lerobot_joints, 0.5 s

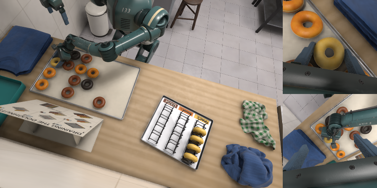R joints 140 42 -108 105 -51 97 -121, 377 -176 1107, 0 0 -100, 0 100 0, 110. L joints 86 -15 -112 74 40 -56 -91, 502 -215 803, 65 -33 -68, -44 -90 1, 69. Torso joints 308. Base. Camera 701 555 1738, -37 -19 -91, -62 78 9
{"right_j1.pos": 139.7, "right_j2.pos": 41.9, "right_j3.pos": -108.5, "right_j4.pos": 104.6, "right_j5.pos": -51.3, "right_j6.pos": 97.2, "right_j7.pos": -120.9, "right_grip.pos": 100, "left_j1.pos": 85.7, "left_j2.pos": -14.6, "left_j3.pos": -112.0, "left_j4.pos": 74.4, "left_j5.pos": 40.2, "left_j6.pos": -56.1, "left_j7.pos": -90.9, "left_grip.pos": 63, "t1.pos": 308.0, "forward.pos": 0.0, "left.pos": 0.0, "turn_left.pos": 0.0}

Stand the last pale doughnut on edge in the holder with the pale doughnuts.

{"right_j1.pos": 139.7, "right_j2.pos": 41.8, "right_j3.pos": -108.5, "right_j4.pos": 104.6, "right_j5.pos": -51.3, "right_j6.pos": 97.2, "right_j7.pos": -120.9, "right_grip.pos": 100, "left_j1.pos": 92.0, "left_j2.pos": -11.6, "left_j3.pos": -108.4, "left_j4.pos": 80.4, "left_j5.pos": 45.0, "left_j6.pos": -59.0, "left_j7.pos": -91.2, "left_grip.pos": 62, "t1.pos": 308.0, "forward.pos": -0.1, "left.pos": 0.1, "turn_left.pos": 0.0}
